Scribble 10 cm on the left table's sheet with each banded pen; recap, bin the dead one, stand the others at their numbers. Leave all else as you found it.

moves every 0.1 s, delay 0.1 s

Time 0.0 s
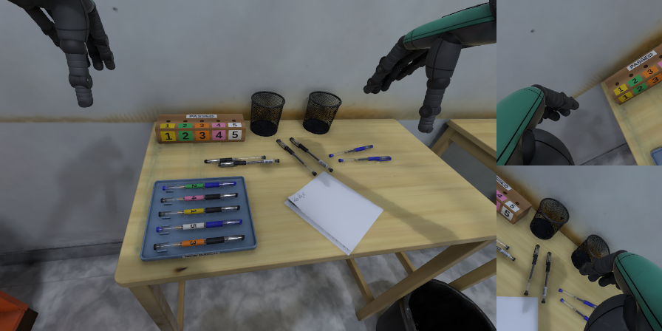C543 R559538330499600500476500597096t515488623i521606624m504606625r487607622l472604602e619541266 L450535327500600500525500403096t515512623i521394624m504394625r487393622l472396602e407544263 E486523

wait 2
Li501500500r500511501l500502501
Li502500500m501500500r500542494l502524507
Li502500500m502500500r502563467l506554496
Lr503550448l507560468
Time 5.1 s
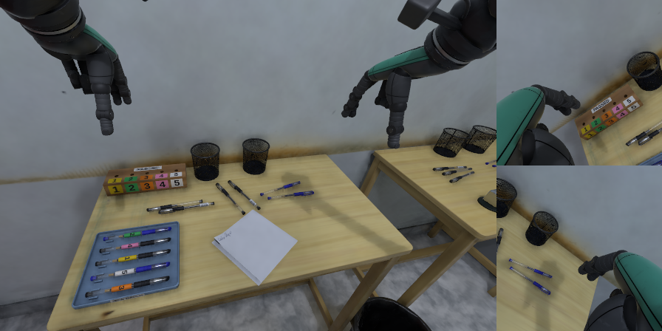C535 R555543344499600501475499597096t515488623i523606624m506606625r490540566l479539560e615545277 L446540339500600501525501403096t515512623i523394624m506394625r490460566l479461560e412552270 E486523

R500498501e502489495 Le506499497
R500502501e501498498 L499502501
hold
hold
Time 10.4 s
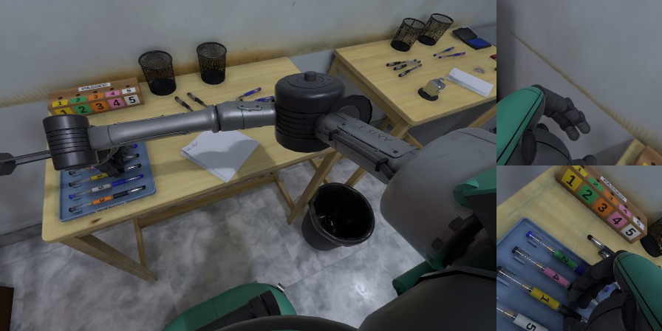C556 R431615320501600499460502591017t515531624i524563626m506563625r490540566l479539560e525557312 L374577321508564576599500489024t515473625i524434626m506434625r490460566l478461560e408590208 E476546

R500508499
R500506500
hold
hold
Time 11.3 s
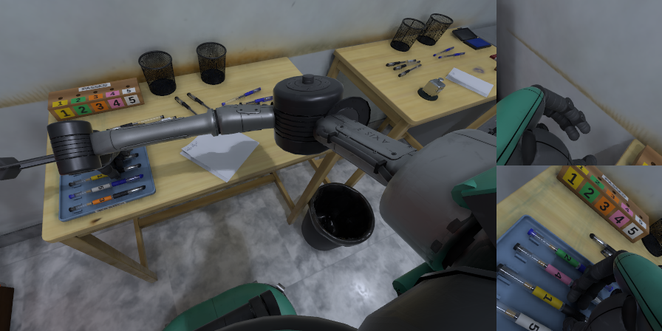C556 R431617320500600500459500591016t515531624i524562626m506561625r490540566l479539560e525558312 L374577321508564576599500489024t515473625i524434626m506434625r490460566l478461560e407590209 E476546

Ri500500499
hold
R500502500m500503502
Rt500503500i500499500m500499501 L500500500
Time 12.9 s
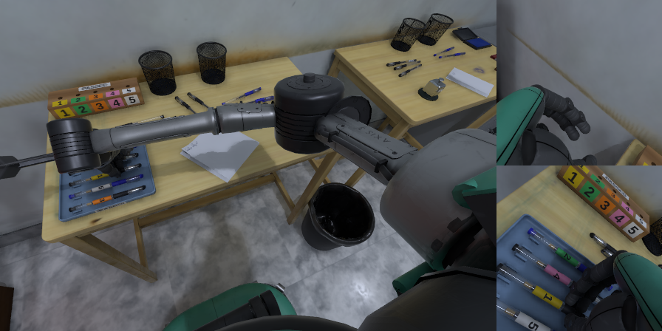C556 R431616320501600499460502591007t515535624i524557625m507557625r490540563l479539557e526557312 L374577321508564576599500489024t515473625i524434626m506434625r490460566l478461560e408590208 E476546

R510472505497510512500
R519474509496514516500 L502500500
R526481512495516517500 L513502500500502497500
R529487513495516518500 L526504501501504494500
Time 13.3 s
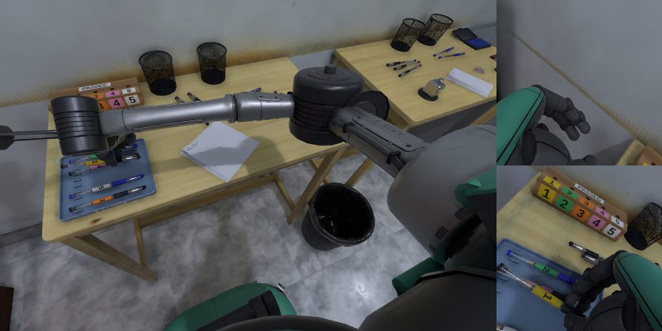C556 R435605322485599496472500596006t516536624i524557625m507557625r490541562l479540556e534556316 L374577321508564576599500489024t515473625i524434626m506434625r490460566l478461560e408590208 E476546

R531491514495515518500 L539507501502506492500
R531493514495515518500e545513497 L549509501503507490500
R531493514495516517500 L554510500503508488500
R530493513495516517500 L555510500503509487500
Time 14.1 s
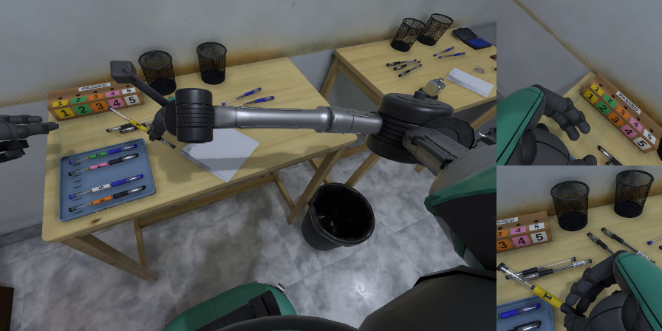C556 R457597333436577500514512598006t516536624i524557625m507557625r490541562l479540556e569563313 L413584322539551576592474470024t515473625i524434626m506434625r490460566l478461560e421599205 E476546

R530494512495516518500 L555511502503509488500
R528494512495515517500 L552510501503508488500
R519495508497510513500e521488494 L538507501502506491500
R511497505498506508500e512479503 L523504500502504495500
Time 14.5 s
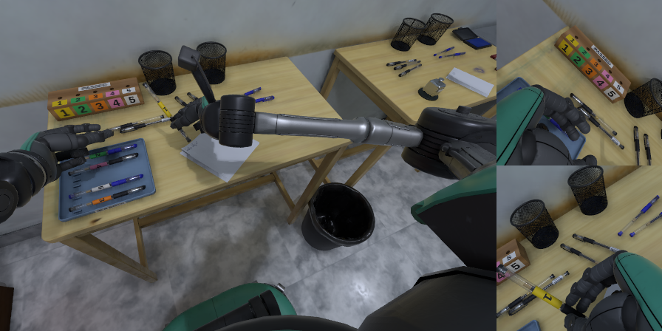C556 R469593339420559511531526591007t515535624i524557625m506557625r490541562l479540556e584563307 L436588323556540572582461458024t515473625i524434626m506434625r490460566l478461560e431602203 E476546

R505497503499504505500e506472509 L514503500501503497500
R504498501499503504500e502465512 L513503500501503497500
R507497502499504504500e501458513 L514503501501502497500
R505497501498503505500e495451514 L514503500501502497500
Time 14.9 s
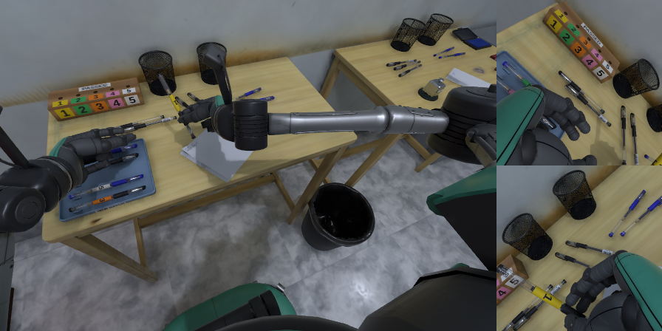C556 R472592340416552515535531588007t515535624i523557625m506557625r490541562l479540556e587552310 L445590323562535570577457453024t515473625i524434626m506434625r490460566l478461560e435603202 E476546

R504497501498503505500e489445514 L513502500501502497500
R508498505498504503500e488445510 L517503501501503496500
R509499506498504501500e495467503 L530507504501504494500e505500501
R505499503499502500500e499489500 L537508505501505493500e498498502
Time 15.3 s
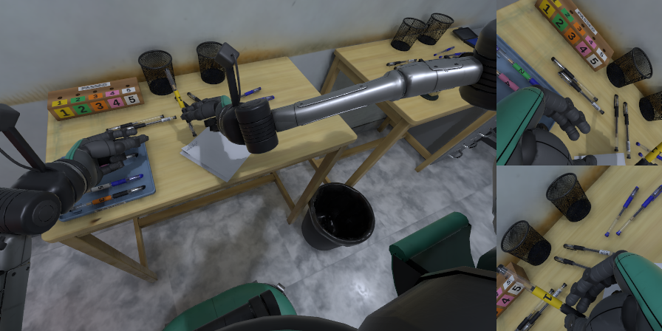C556 R475591341413546519538536586007t515535624i523557625m506557625r490541562l479540556e585531315 L451591323566531569573454450024t515473625i524434626m506434625r490460566l478461560e437603201 E476546

R502500501 L525505503e495498501
L508502501e496500500
hold
hold
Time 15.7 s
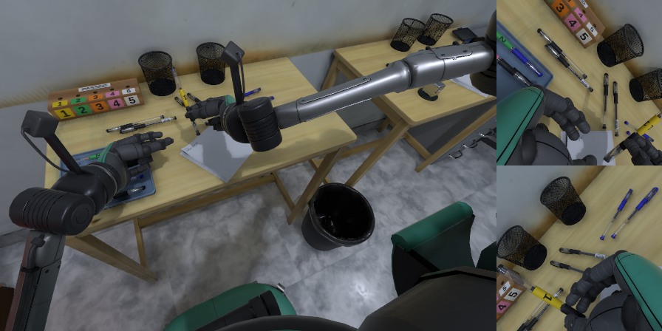C556 R476591343414546520539536585007t515535624i523557625m506557625r490541562l479540556e584529315 L461593325570526566568450447024t515473625i524434626m506434625r490460566l478461560e436603202 E476546

hold
R507495501497501505500
R514490502493502510500t501504499i500499500m500497499
R521485502489503515500
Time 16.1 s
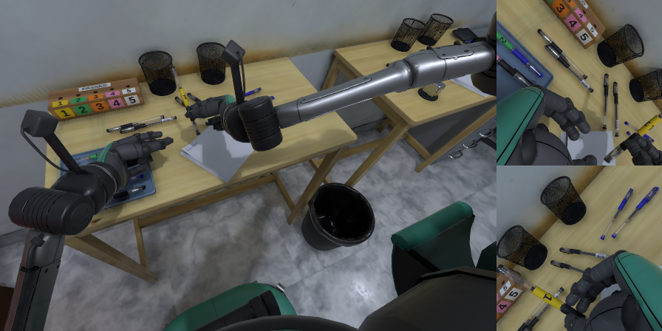C556 R477591343413545520539539584007t515535624i523557625m506557625r490541562l479540556e586529314 L461593325571526566568450447024t515473625i524434626m506434625r490460566l478461560e437603202 E476546

R525483503487503518500
R526482504486503519500
R526482504486503519500
R526482503486503519500
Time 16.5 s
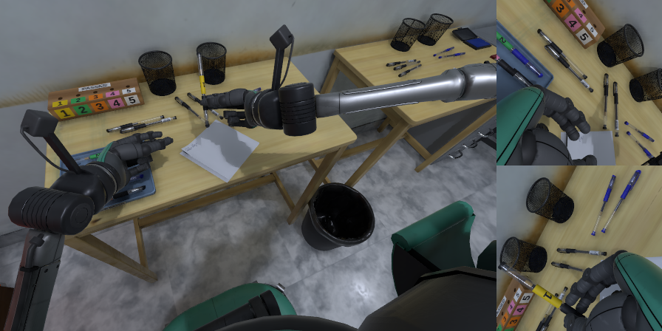C556 R486583344405527518531561573006t516535624i524557625m507556625r490541562l479540556e602531303 L461593325571526566568450446024t515473625i524434626m506434625r490460566l478461560e436603202 E476546

R526482503485503520500
R525482502485503520500
R524483502486503519500
R520485502489502516500
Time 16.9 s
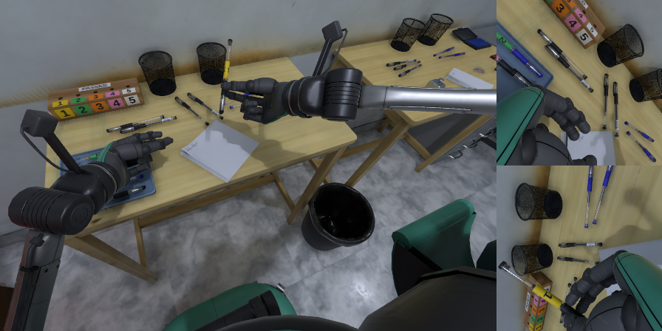C556 R496575345402503520514582556006t516535624i524557625m507556625r490541562l479540556e614533288 L461593325571526566568450446024t515473625i524434626m506434625r490460566l478461560e436603202 E476546

R515489502491502512500
R508494501495501507500
hold
hold
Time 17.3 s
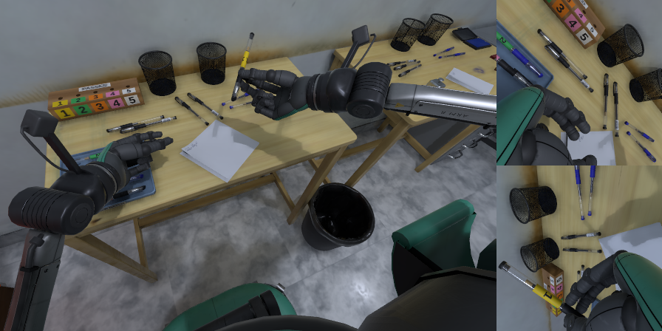C556 R503569347404488524500589545006t516535624i524557625m507556625r490541562l479540556e618535280 L461593325571526566568450447024t515473625i524434626m506434625r490460566l478461560e436603202 E476546

hold
R492497496494499505500
R484493493488499511500
R478491490484500514500
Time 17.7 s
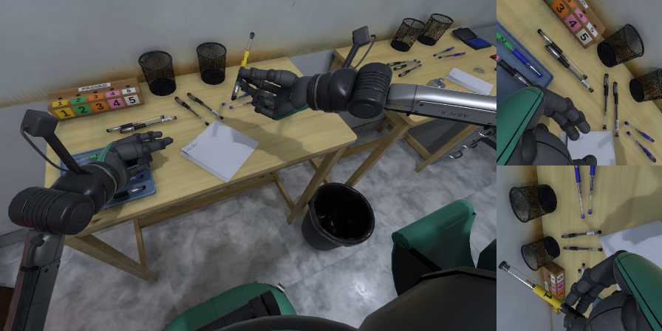C556 R502568346404486523497591542006t516535624i524557625m507556625r490541562l479540556e618534280 L461593325571526566568450447024t515473625i524434626m506434625r490460566l478461560e436603202 E476546

R475490489481500516500
R472488487478499519500
R471487487475500520500
R471486487473500521500
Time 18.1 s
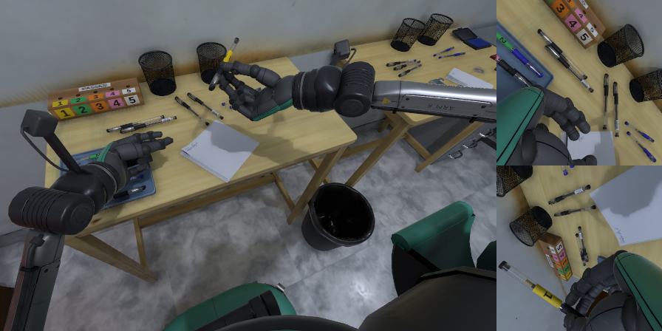C556 R493564342409472529475596516006t516535624i524557625m507556625r490541562l479540556e615533287 L461593325571526566568450447024t515473625i524434626m506434625r490460566l478461560e436603202 E476546

R471486486471499521500
R475487487473499519500e488508515 Le500499500
R478489488476499516500e490512512 Le500500500
R480491490476499515500e490512510
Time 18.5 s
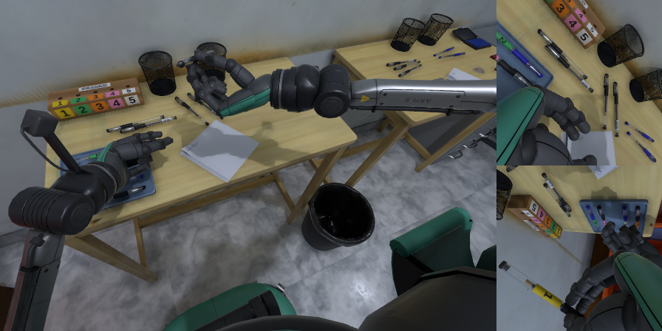C556 R482557338419461543449584479006t516535624i524557625m507556625r490541562l479540556e610533294 L461593325571526566568450447024t515473625i524434626m506434625r490460566l478461560e436603202 E476546

R479488490474500517500e488510513
R479487491471500518500e486508514
R480487492469500519500
R482488493469499519500
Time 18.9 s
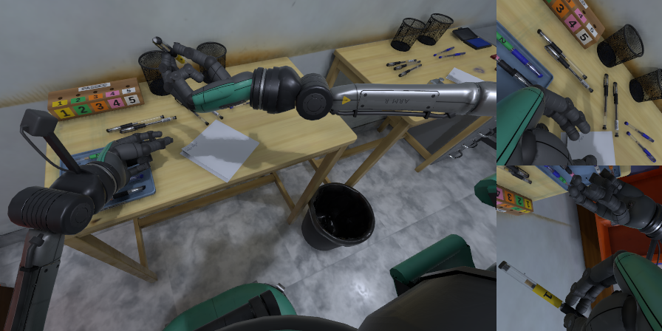C556 R474553335428462558432556452006t516535624i524557625m507556625r490541562l479540556e605538299 L461593325571526566568450446024t515473625i524434626m506434625r490460566l478461560e436603202 E476546

R484489494469500518500
R486490496469500518500
R487491497469500518500
R489492499468500517500e487507509
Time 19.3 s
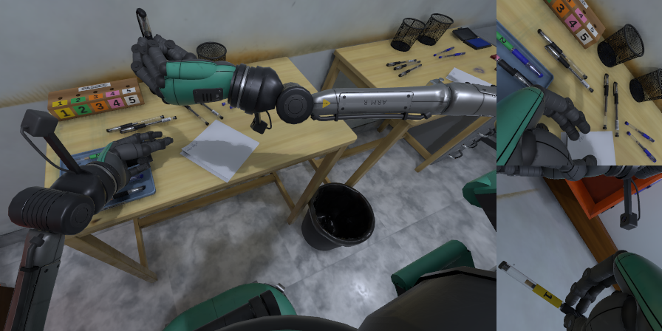C556 R467549333436474573423510437006t516535624i524557625m507556625r490541562l479540556e599541304 L461593325571526566568450447024t515473625i524434626m506434625r490460566l478461560e436603202 E476546

R490493500469500517500e489507508
R492493501469500517500e488507507
R494495503469501517500
R495496504469501517500
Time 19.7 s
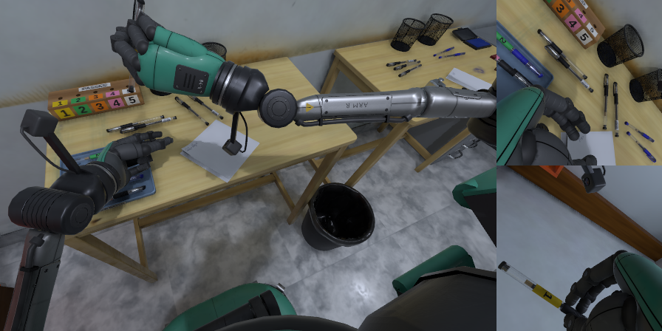C556 R463547334440495580427463443006t516535624i524557625m507556625r490541562l479540556e594545307 L461593325571526566568450447024t515473625i524434626m506434625r490460566l478461560e436603202 E476546

R496499506468501517500
R497500507467502517500
R499501507468502517500t499504499
R500503507469502517500e493509502
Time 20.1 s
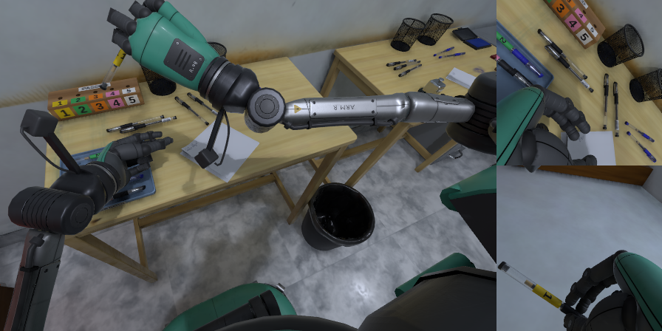C556 R462547336440518578440426471006t516535624i524557625m507556625r490541562l479540556e590549309 L461593325571526566568450447024t515473625i524434626m506434625r490460566l478461560e436603202 E476546

R501506508469503517500e493508501
R502508510468504517500e494510500
R504509510468504517500e495514497
R505512510468504517500e497515497
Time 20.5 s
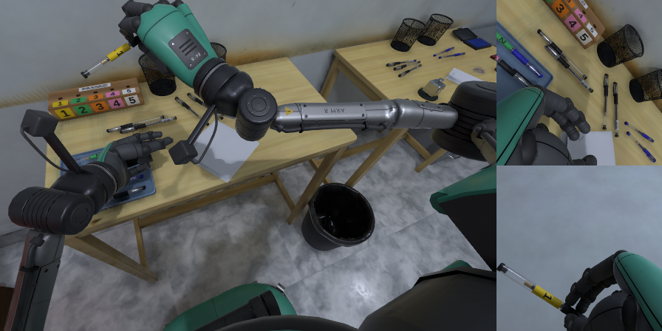C556 R462551339436537568461409512006t515535624i524557625m507556625r490541562l479540556e588553309 L461593325571526566568450446024t515473625i524434626m506434625r490460566l478461560e436603202 E476546

R506513510469505517500e497512497
R506515509469506517500e498511496
R508517509469506517500e499510495
R509520508469507517500e501509495
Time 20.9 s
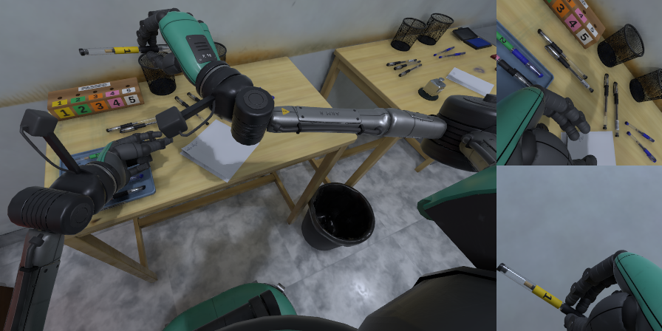C556 R464557343430548553485418555006t515535624i524557625m507556625r490541562l479540556e587559308 L461593325571526566568450447024t515473625i524434626m506434625r490460566l478461560e436603202 E476546

R510522508469507516500
R510523507469508516500
R512526506469509516500
R513527504469509516500
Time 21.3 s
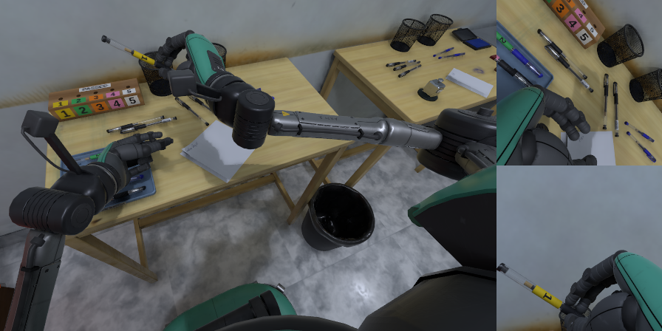C556 R467566346422550538509449586006t515535624i524557625m507556625r490541562l479540556e587563305 L461594325571526566568450447024t515473625i524434626m506434625r490460566l478461560e436603202 E476546

R513528502469509515500e506505494
R514529501470510514500e506504494
R514529499472510513500e506504493
R513526498474510512500e507503492
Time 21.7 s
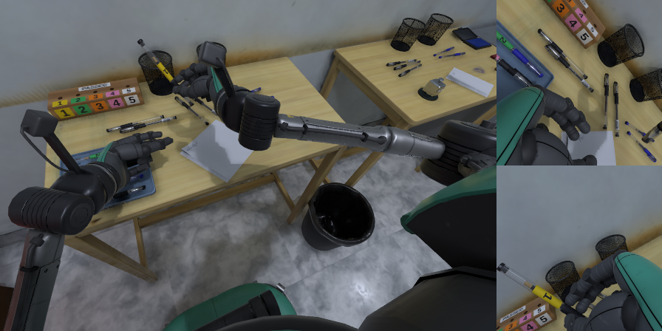C556 R473578346416546528529495596006t515535624i524557625m507556625r490541562l479540556e590565302 L461593325571526566568450447024t515473625i524434626m506434625r490460566l478461560e436603202 E476546

R511522497478509510500
R510519496482507507500
R508517496485506506500
R506512497489504504500
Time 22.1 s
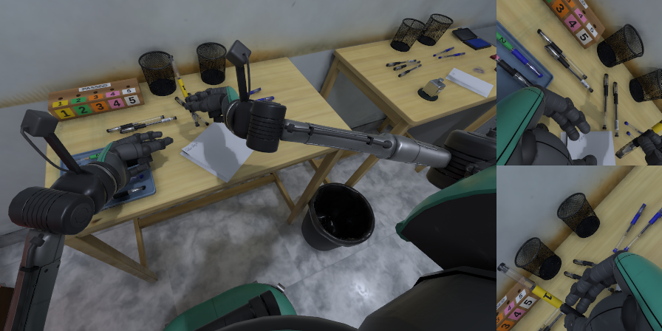C556 R478588345413542525539530587006t515535624i524557625m507556625r490541562l479540556e593567299 L461593325571526566568450447024t515473625i524434626m506434625r490460566l478461560e436603202 E476546

R503506499494502502500
hold
hold
hold
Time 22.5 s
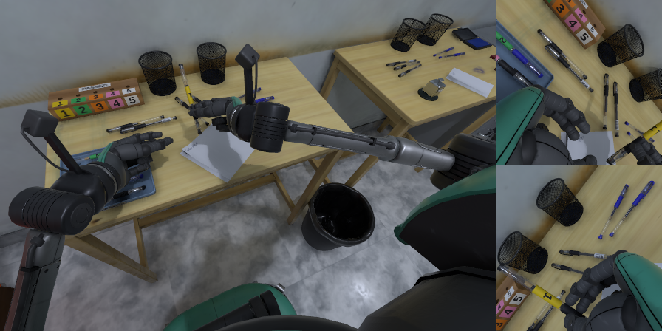C556 R479591344412541524541540582006t515535624i524557625m507556625r490541562l479540556e594567298 L461593325571526566568450447024t515473625i524434626m506434625r490460566l478461560e436603202 E476546

hold
Re497514492
R500499500e495526484
Re492531479
R501499501501501500500e490530477
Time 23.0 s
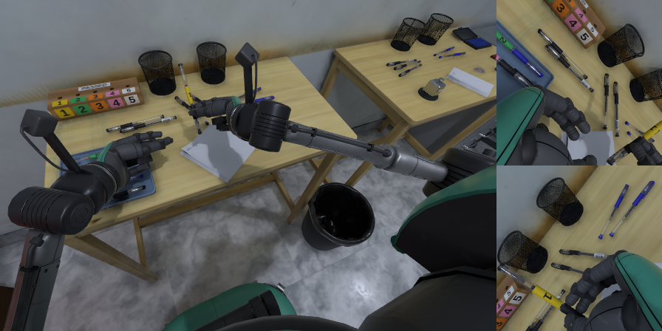C556 R479591344412541523541541582006t515535624i524557625m507556625r490541562l479540556e593572295 L461593325571526566568450447024t515473625i524434626m506434625r490460566l478461560e436603202 E476546

Re487531475
Re484532473
R500499500e480532471
R500499501e477531469
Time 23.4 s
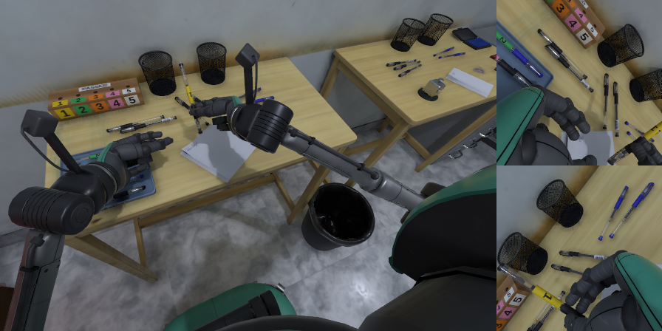C556 R479591344412541524541540582006t515535624i524557625m507556625r490541562l479540556e588585285 L461593325571526566568450447024t515473625i524434626m506434625r490460566l478461560e436603202 E476546

R501500501e476527470
Re485516480
hold
R500499500501501500500
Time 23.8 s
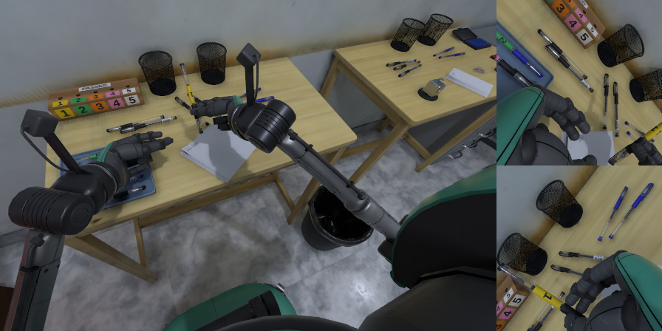C556 R479591344412541523541540582006t515535624i524557625m507556625r490541562l479540556e580595274 L461593325571526566568450447024t515473625i524434626m506434625r490460566l478461560e436603202 E476546

hold
hold
L506501504501500499500
L512503509
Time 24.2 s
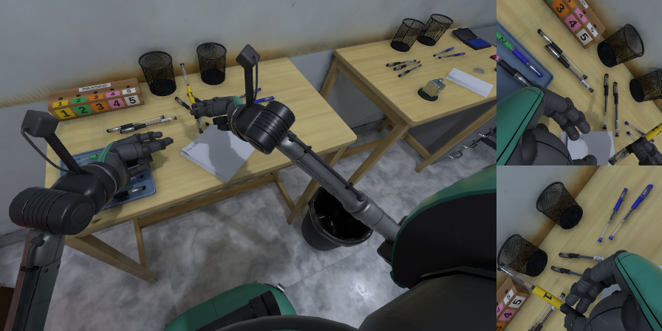C556 R479591344412541524541540582006t515535624i524557625m507556625r490541562l479540556e579595273 L461593325571526566568450447024t515473625i524434626m506434625r490460566l478461560e436603202 E476546

L518505514e499500514
L521506516500501499500e495499517
L518506514e493499515
L514504510e493498512
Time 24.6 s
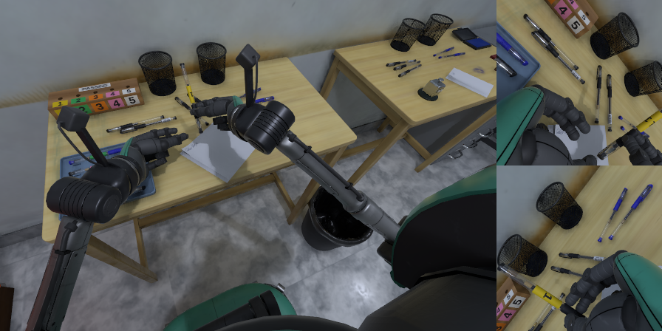C556 R479591344412541524541540582006t515535624i524557625m507556625r490541562l479540556e579595273 L469596331572524565567450446024t515473625i524434626m506434625r490460566l478461560e437603207 E476546

L507502505e493498507
L503501502
hold
hold
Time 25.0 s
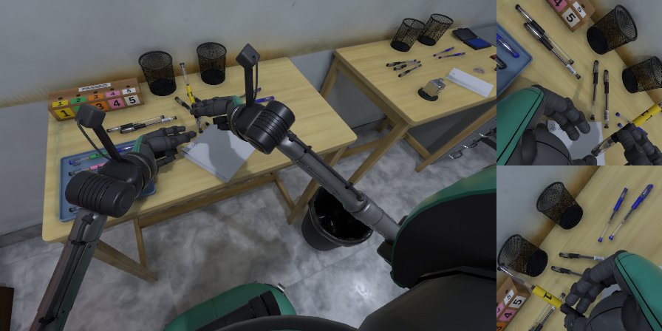C556 R479591344412541524541540582006t515535624i524557625m507556625r490541562l479540556e579595273 L471597333572524566567450446024t515473625i524434626m506434625r490460566l478461560e435603210 E476546

hold
Rt501504499 L503499503499497501500e502500506
L507499507497493502500e504500514
L511499511495489503500e508499521
L512500512494487504500e512498525
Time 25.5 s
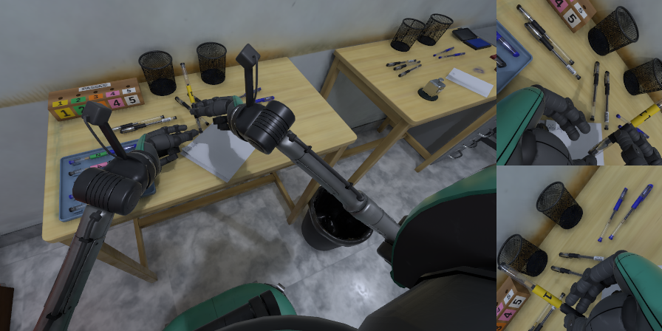C556 R479591344412541524541540582006t516535624i524557625m507556625r490541562l479540556e579595274 L473596335568526568570449449024t515473625i524434626m506434625r490460566l478461560e436603213 E476546

L511499511495488504500e513497524
L509499508496491504500e511497520
L505499505498495502500e506498512
hold
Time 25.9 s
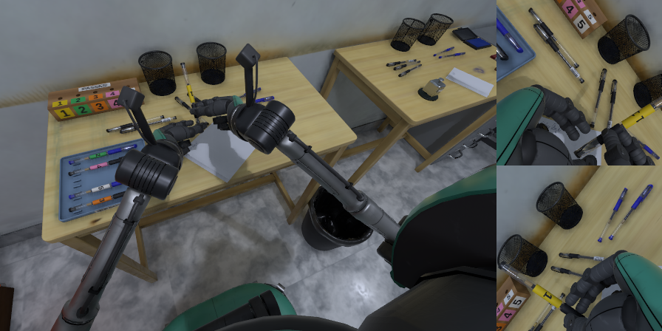C556 R479591344412541524541540582006t516535624i524557625m507556625r490541562l479540556e579595273 L476597339555535576580450465024t515473625i524434626m506434625r490460566l478461560e440602222 E476546

hold
L500499499
hold
hold
L500500500498501501500t500496500i500503500m500502500e496498504
